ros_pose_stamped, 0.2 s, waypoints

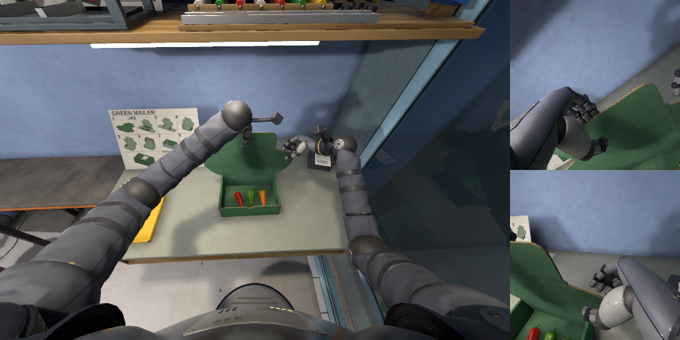R 628 -130 212, -3 71 -71, 100 4 0, 33, tips 15 23 125, 21 71 126, 4 71 125, -13 71 122, -28 74 109. L 622 33 297, 16 1 -99, -99 -4 -16, 35, tips 15 -22 124, 21 -72 125, 4 -72 125, -13 -72 122, -27 -74 109. Base. Head 0 50. Camera 127 0 704, 64 0 -77, 0 -100 0
right_pose: {position: {x: 0.6276, y: -0.1300, z: 0.2118}, orientation: {x: -0.639, y: -0.667, z: -0.264, w: 0.277}}
right_gripper: {position: 0.0331}
right_thumb: {thumb_x: 0.0153, thumb_y: 0.0229, thumb_z: 0.1246}
right_index: {index_x: 0.0210, index_y: 0.0711, index_z: 0.1256}
right_middle: {middle_x: 0.0040, middle_y: 0.0710, middle_z: 0.1255}
right_ring: {ring_x: -0.0128, ring_y: 0.0715, ring_z: 0.1218}
right_little: {little_x: -0.0276, little_y: 0.0738, little_z: 0.1092}
left_pose: {position: {x: 0.6217, y: 0.0332, z: 0.2973}, orientation: {x: -0.720, y: 0.690, z: -0.054, w: 0.058}}
left_gripper: {position: 0.0349}
left_thumb: {thumb_x: 0.0151, thumb_y: -0.0218, thumb_z: 0.1243}
left_index: {index_x: 0.0206, index_y: -0.0716, index_z: 0.1253}
left_middle: {middle_x: 0.0043, middle_y: -0.0717, middle_z: 0.1254}
left_ring: {ring_x: -0.0125, ring_y: -0.0719, ring_z: 0.1217}
left_little: {little_x: -0.0271, little_y: -0.0737, little_z: 0.1092}
base: {forward: 0.0000, left: 0.0000, turn_left: 0.000}
head: {pan: -0.001, tilt: 0.874}

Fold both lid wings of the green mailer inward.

right_pose: {position: {x: 0.6278, y: -0.1300, z: 0.2119}, orientation: {x: -0.639, y: -0.667, z: -0.264, w: 0.277}}
right_gripper: {position: 0.0219}
right_thumb: {thumb_x: 0.0153, thumb_y: 0.0289, thumb_z: 0.1246}
right_index: {index_x: 0.0210, index_y: 0.0651, index_z: 0.1256}
right_middle: {middle_x: 0.0040, middle_y: 0.0660, middle_z: 0.1255}
right_ring: {ring_x: -0.0128, ring_y: 0.0665, ring_z: 0.1218}
right_little: {little_x: -0.0276, little_y: 0.0689, little_z: 0.1092}
left_pose: {position: {x: 0.6218, y: 0.0332, z: 0.2972}, orientation: {x: -0.720, y: 0.690, z: -0.054, w: 0.058}}
left_gripper: {position: 0.0251}
left_thumb: {thumb_x: 0.0151, thumb_y: -0.0268, thumb_z: 0.1243}
left_index: {index_x: 0.0206, index_y: -0.0666, index_z: 0.1253}
left_middle: {middle_x: 0.0043, middle_y: -0.0667, middle_z: 0.1254}
left_ring: {ring_x: -0.0126, ring_y: -0.0669, ring_z: 0.1217}
left_little: {little_x: -0.0271, little_y: -0.0687, little_z: 0.1092}
